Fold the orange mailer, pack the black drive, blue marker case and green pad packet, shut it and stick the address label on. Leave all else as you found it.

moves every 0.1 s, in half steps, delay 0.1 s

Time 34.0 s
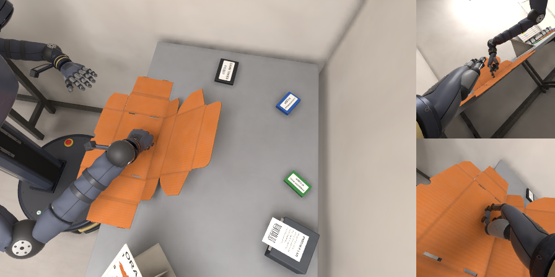C565 R444729345499600494518506598000t533578594i529610622m505540564r490537559l478537554e387691269 L390729402557562446456579543029t556396574i527357597m504347602r482355597l460377585e285687426

hold
hold
Lt500502503i500504505m500508508r500501502
Lt498509510i501512512m500550525r501524518l501508508
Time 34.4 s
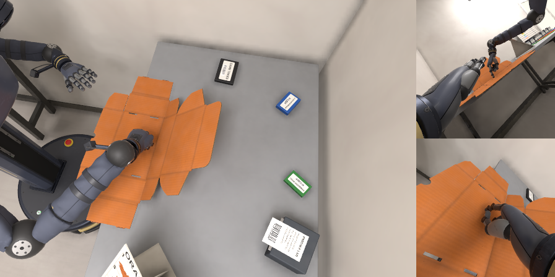C565 R444729345499600494518506598000t533578594i529610621m505540564r490537559l478537554e387691269 L390729402557562446456579543028t556396575i527357598m504348604r482355597l460377585e285687426

Lt493516516i502525520m500598505r505580518l506542520
Lt484520515i502527519m501599456r507603478l514578500
Lt480516510i501520511m502558442r506574442l516573463
Lt485508503i500510505m501515461l505541454
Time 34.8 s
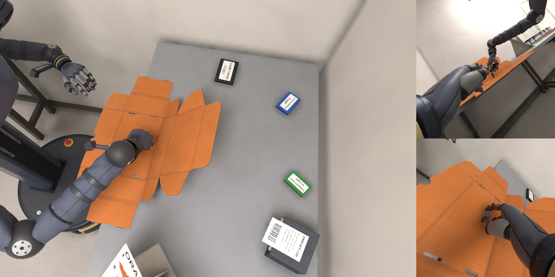C565 R444729345499600494518506598000t533578594i529610621m505540564r490537559l478537554e387691269 L390729402557562446456579543000t539416593i529386620m506460579r489461584l472456587e285687426

Lt493504500m500501489r501501476l506507468
Lt499503501m500500494r500499494l504499492
L500506497i500501500m500499495r500500497l501499496
L499528483t500502501e506508497
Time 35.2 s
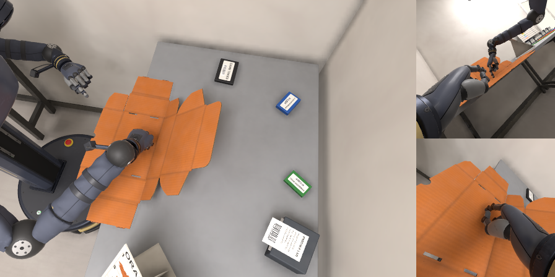C565 R444729345499600494518506598000t533578594i529610621m505540564r490537559l478537554e387691269 L390730402557562446456579543000t533421594i529390621m506460565r490462559l478463557e285687426

L500550467t500501500r500500499e512514505
L500558459e515520498
L501558457e518524498
L505552456e520522511
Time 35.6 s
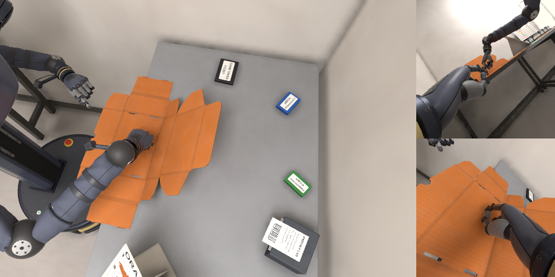C565 R444729345499600494518506598000t533578594i529610621m505540564r490537559l478537554e387691269 L390742393557562446456579543000t533422594i529390621m506460564r490462558l478463555e288691425

L511546456e525522520
L521532451e523526499
L529520448e522530477
L536510443
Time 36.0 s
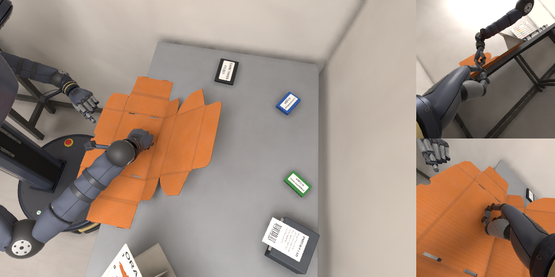C565 R444729345499600494518506598000t533578594i529609621m505540564r490537559l478537554e387691269 L395749383557562446456579543000t533422594i529390621m506460564r490462558l478463555e293697425

L537500445
L521476465
L504452490
L501440501501504501500
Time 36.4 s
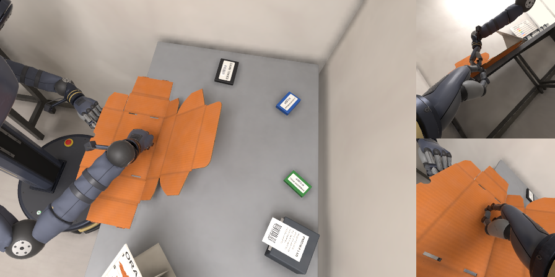C565 R444729345499600494518506598000t533578594i529610621m505540564r490537559l478537554e387691269 L399745375557562446455578543000t533422594i529392622m506460564r490462558l478463555e294699423

Ri500493502 L513436501500510503500
L530440500502516504500i500496499e538504592
L543444501506522505500i500494498
L555452499507524507500i500494498
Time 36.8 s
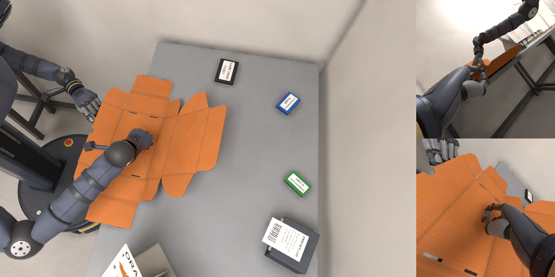C565 R444728345499600495518505598000t533578594i529610621m505540564r490537559l478537554e387691269 L404732375548565442459576551000t533422594i530394623m506460564r490462558l478463555e302699442

L562460498509524508500i499494498
L565470495513520509500i498493497
Ri501494502 L562478495517514511500i497492497e641488592
L555484496520506513500i497491497e615490558
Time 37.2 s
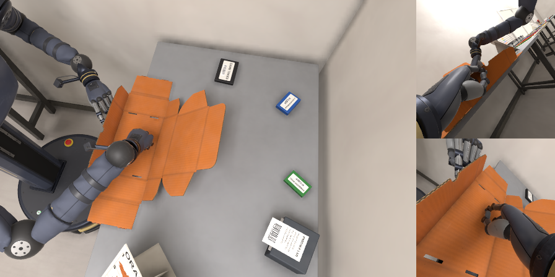C565 R444728345499600494518506598000t533578594i528609621m505540564r490537559l478537554e387691269 L416726374534574442463567564000t533422594i530392622m506460564r490462558l478463555e330699466

L549488497523502513500i497493497e577512511
L544496497525498515500e550530478
Ri502495502 L538504497523496513500
Ri502495502 L511504500506498505500
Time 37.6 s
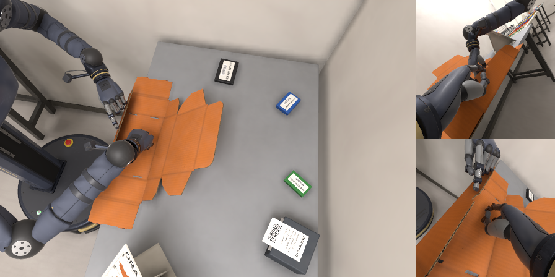C565 R444729345499600494518506598000t533578594i528609622m505540564r490537559l478537554e387691269 L424725374526586456458552575000t533422594i529387619m506460564r490462558l478463555e344703466

Ri502495502 L480502504484498494500i498497499
L462504506475500488500i498500501
L462510506477498487500i498502501e458470521
Ri502496501 L463516507478494488500i499502501
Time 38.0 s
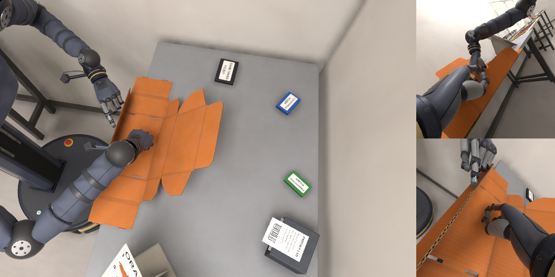C565 R444729345499600494518506598000t533578594i528609622m505540564r490537559l478537554e387691269 L418725374532577444462564567000t533422594i528385619m506460564r490462558l478463555e338697471

L451522506481486491500i499504502
L438528505484480491500
L434540504488474489500i500503501
L443542502491474492500i501502501
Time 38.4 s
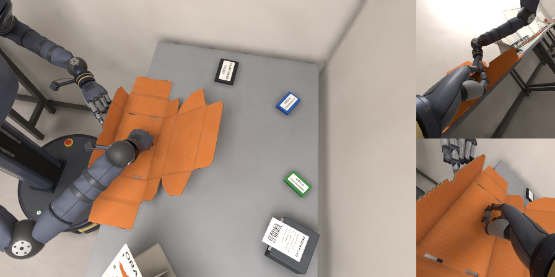C565 R444729345499600494518506598000t533578594i529609622m505540564r490537559l478537554e387691269 L406730376546566441460575552000t533422594i527389621m506460564r490462558l478463555e307699450

L470526500496484496500
Ri502496501 Li501501500
hold
hold
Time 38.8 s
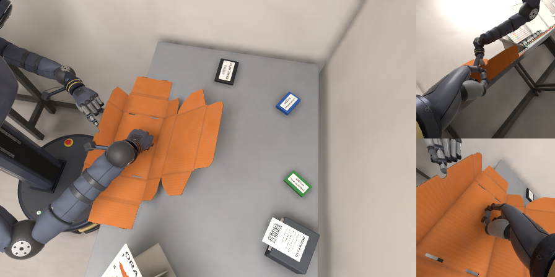C565 R444729345499600494518506598000t533578594i530609621m505540564r490537559l478537554e387691269 L403734376551564443457577548000t533422594i528391622m506460564r490462558l478463555e299698439

Ri501497501 L504514531496506496500
L511526562491512492500e523514513
Ri500496502 L524526580487514491500e541522524
Ri500496502 L533522585484514491500e555528529
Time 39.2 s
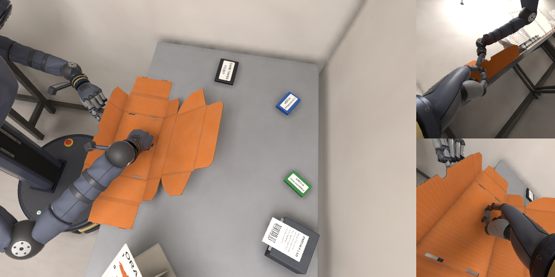C565 R444729345499600494518506598000t533578594i529610621m505540564r490537559l478537554e387691269 L405737386550558436465581546000t533422594i529390621m506460564r490462558l478463555e303701442

L537520586483514489500e563530529
L540518581483514489500e569530528
Ri501497501 L532512560487510491500e559524519
L523508537490506493500e540516510
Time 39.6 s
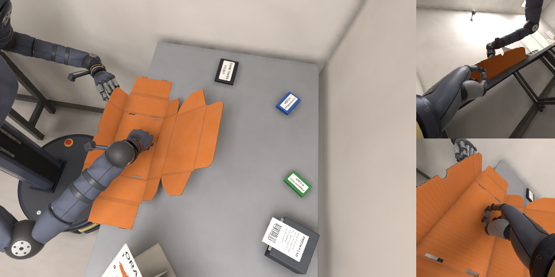C565 R444729345499600494518506598000t533578594i529609622m505540564r490537559l478537554e387691269 L412740403548545425476589538000t533422594i529390621m506460564r490462558l478463555e316707447

L519500520493504496500
Ri500498501 L525490512499502499500
L536480509504506501500
L546474507507514504500
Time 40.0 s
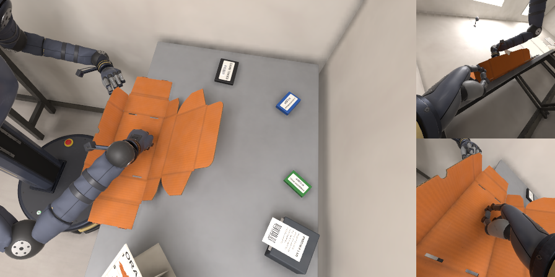C565 R444729344499600494518506598000t533578594i529610622m505540564r490537559l478537554e387691269 L417738406546543422479590537000t533422594i529390621m506460564r490462558l478463555e323708450

Ri501498500 L547472502510524507500
L542474498513530507500
L539476493516532506500i500499500e583482555
L539476487517532505500e585478549
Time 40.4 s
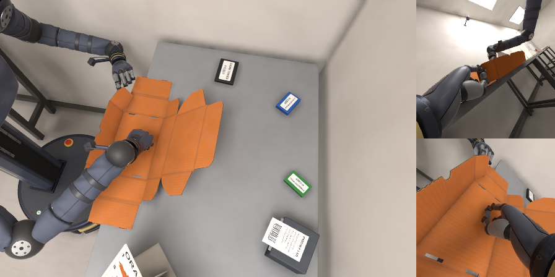C565 R444729345499600494518506598000t533578594i529609621m505540564r490537559l478537554e387691269 L426733406527552419484585550000t533422594i529392622m506460564r490462558l478463555e339706461

L536476482517532505500i500497499
L533478476516532504500
L531484469510534501500
Ri500498501 L528488464506536500500i499497499
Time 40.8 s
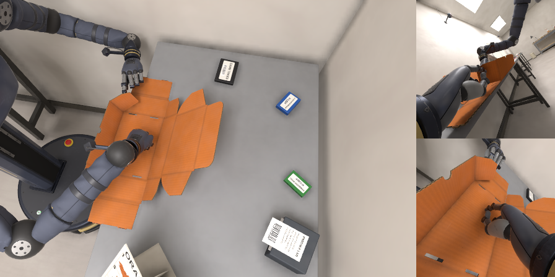C565 R444729345499600493518507598000t533578594i529610621m505540564r490537559l478537554e387691269 L432729401505561421496579561000t533422594i529391622m506460564r490462558l478463555e358703466

L522490458503536500500
L517494455503536500500i500497499
L511498453503536500500
L507500454503536500500i500498499
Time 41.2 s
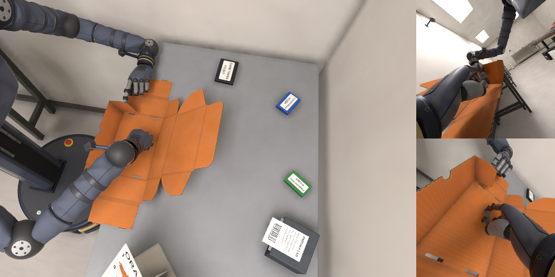C565 R444729345499600494518507598000t533578594i529610621m505540564r490537559l478537554e387691269 L435728390481563425516578561000t533422594i529389621m506460564r490462558l478463555e376704460

L501504455503534500500
L497506462503530500500
L498500493501506499500i500501500e511494500
L504496525500480500500
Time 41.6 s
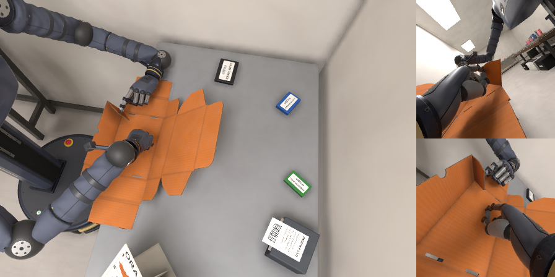C565 R444729344499600494518506598000t533578594i529610621m505540564r490537559l478537554e387691269 L435728385471564429524577559000t533422594i529388620m506460564r490462558l478463555e385704454

L500496544499466501500
L498498547497464500500i500501501
L495502544497464500500i500501501
L489504541497464500500i500502501
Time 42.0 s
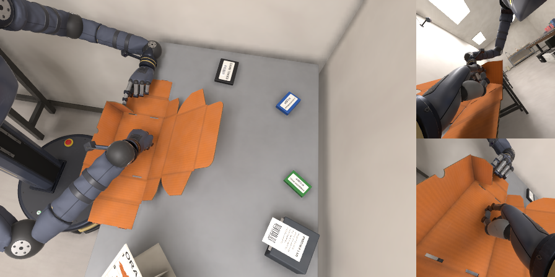C565 R444729345499600494518506598000t533578594i529610621m505540564r490537559l478537554e387691269 L435727394490563423508578562000t533422594i529389621m506460564r490462558l478463555e371703463

L482508540497464500500i500501500
L477510539497466500500
L474514534493468499500
L474518525490470499500e425504499
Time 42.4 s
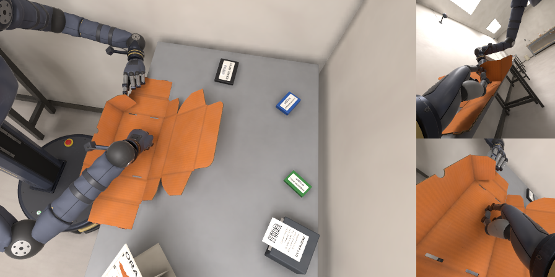C565 R444729345499600494518506598000t533578594i529610621m505540564r490537559l478537554e387691269 L431729403510560421493580560000t533422594i528390621m506460564r490462558l478463555e353702467

L484514515492482500500
Ri501498501
hold
L501500499500500500500
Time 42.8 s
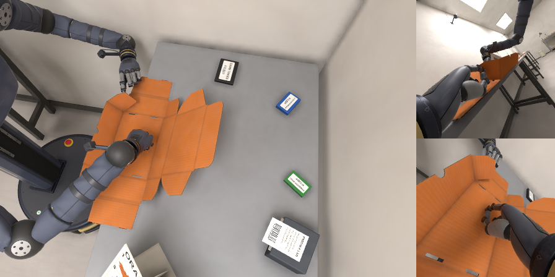C565 R444729345499600494518506598000t533578594i529610621m505540564r490537559l478537554e387691269 L429731404517557420488582556000t533422594i528390621m506460564r490462558l478463555e347703466

hold
hold
Le494514483
Le490530464
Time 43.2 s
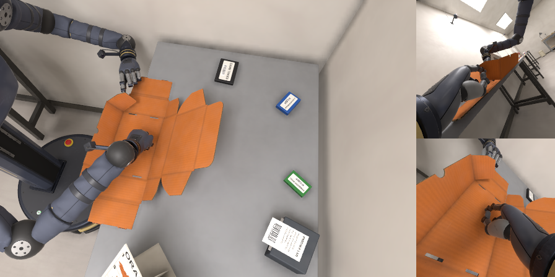C565 R444729345499600494518506598000t533578594i529610622m505540564r490537559l478537554e387691269 L429731404517557420488582556000t533422594i528390621m506460564r490462558l478463555e347704465

Ri501499501 Le490534455
Le491532454
hold
Ri500498501
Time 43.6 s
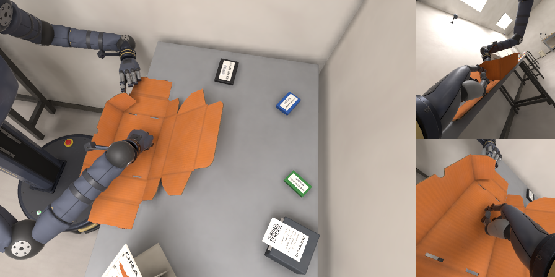C565 R444729344499600494518506598000t533578594i529610622m505540564r490537559l478537554e387691269 L429731404517557420488582556000t533422594i528390621m506460564r490462558l478463555e345710456

hold
Ri500497501
hold
L501500501
Ri500498500 L515492511506492497500
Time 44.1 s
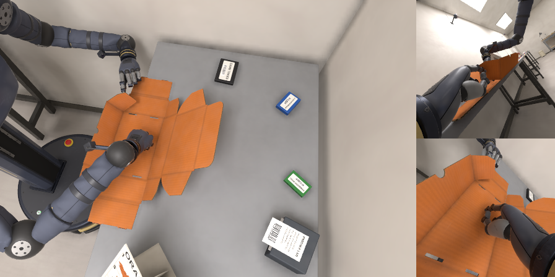C565 R444729345499600494518506598000t533578594i529610622m505540564r490537559l478537554e387691269 L429731404517557420488582556000t533422594i528390621m506460564r490462558l478463555e345710457

L535480521513484495500
Ri501499500 L554470515517486497500
Ri501499500 L571464497521494498500
L586464484525502499500
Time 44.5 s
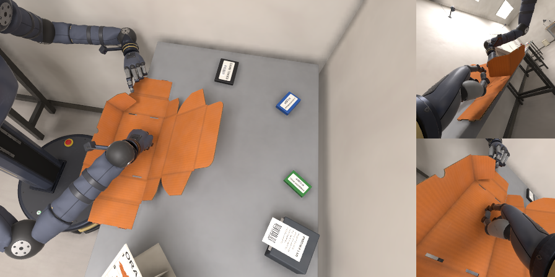C565 R443729345499600494518507598000t533578594i529610621m505540564r490537559l478537554e387691269 L440725407525566429485575565000t533422594i528390621m506460564r490462558l478463555e350708460

L597466478525510499500
L604470479525514499500
L607476482527516498500
L610486487527516498500
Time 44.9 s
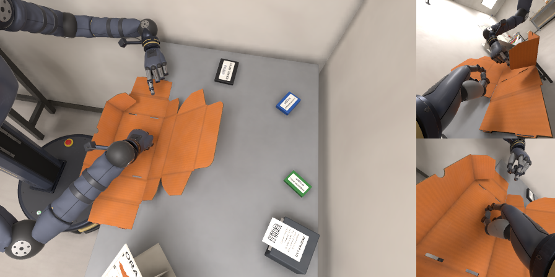C565 R444729344499600493518507598000t533578594i529610621m505540564r490537559l478537554e387691269 L462719403519579441493561579000t533422594i528390621m506460564r490462558l478463555e378702461

L610494493525518496500
L600506495523520496500
L586516498518520495500
Ri500498501 L562526500513518495500
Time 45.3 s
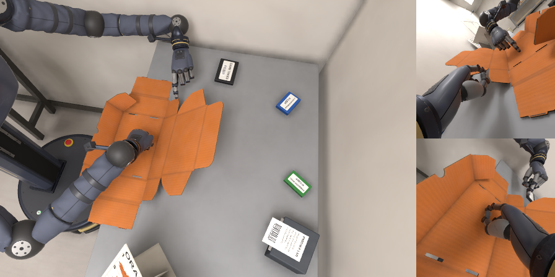C565 R444729344499600494518507598000t533578594i529610621m505540564r490537559l478537554e387691269 L483721403513587452507547588000t533422594i528390621m506460564r490462558l478463555e405691450

L537536501510516495500
L511544500506514497500
L494548497500512497500
L486544492499510499500
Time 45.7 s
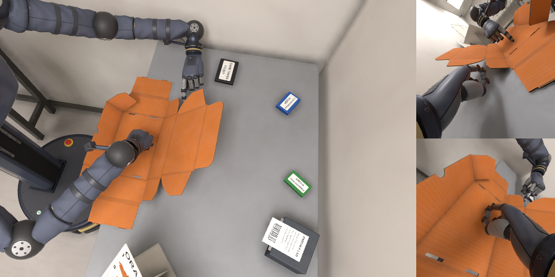C565 R444729344499600494518507598000t533578594i529610621m505540564r490537559l478537554e387691269 L487730403510588454518544588000t533422594i528390621m506460564r490462558l478463555e414686442

L483532489499506499500
L474506498
Ri500498501 L465478514497498503500
L455462516498494509500
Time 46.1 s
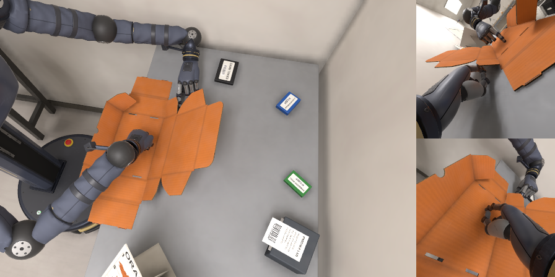C565 R444729344499600494518506598000t533578594i529610621m505540564r490537559l478537554e387691269 L481731402509588453519545587000t533422594i528390621m506460564r490462558l478463555e409691445

L449462505496490513500i501500500
L446466488494488516500e442524545
L447470475492488514500
L453476462492488514500
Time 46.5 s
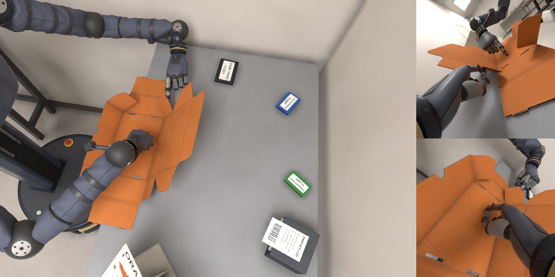C565 R444729345499600494518506598000t533578594i529610621m505540564r490537559l478537554e387691269 L470724400504587450507549587000t533422594i529392622m506460564r490462558l478463555e396696455

L460484452492486514500
L472494444493490510500i501497499
L485500440
Ri501498501 L496506445i501496499
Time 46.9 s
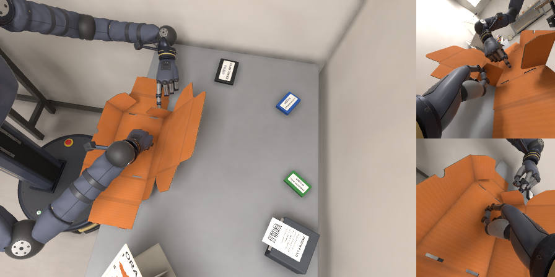C565 R443729345499600494518507598000t533578594i529610621m505540564r490537559l478537554e387691269 L463721389502585447498553585000t533422594i529391622m506460564r490462558l478463555e390701454

L504512457
L503504494
L502492540i500499499
L508492565503502497500i500499499
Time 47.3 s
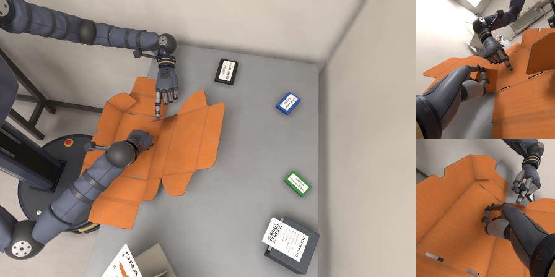C565 R444729344499600494518506598000t533578594i529610621m505540564r490537559l478537554e387691269 L464722387502585447498553585000t533422594i530388621m506460564r490462558l478463555e391701453

L518500566503506494500i499500500
L533510558504510490500i499502501
L543520548507512487500
L532516530505510491500
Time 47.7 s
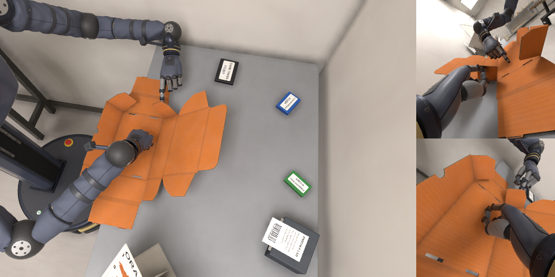C565 R444729344499600494518506598000t533578594i529610622m505540564r490537559l478537554e387691269 L470723400504586449507550586000t533422594i529389621m506460564r490462558l478463555e396697454

hold
Ri500499500
L500500500
R497508500i500498500 L500500503
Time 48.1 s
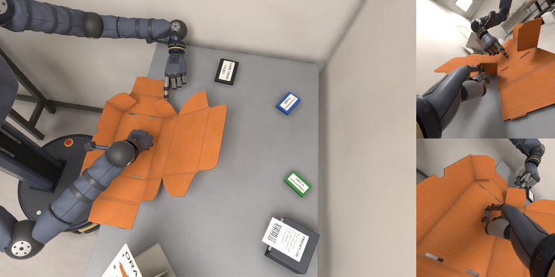C565 R444729344499600494518506598000t533578594i529610621m505540564r490537559l478537554e387691269 L471724402504587450510549587000t533422594i529390621m506460564r490462558l478463555e398696454

R497488500 L489486512503504500500
R497460500 L471466522507508501500
R490448496500500497500i500500501 L462460514511508500500
R480454492507502495500i500501500 L462466497513506501500
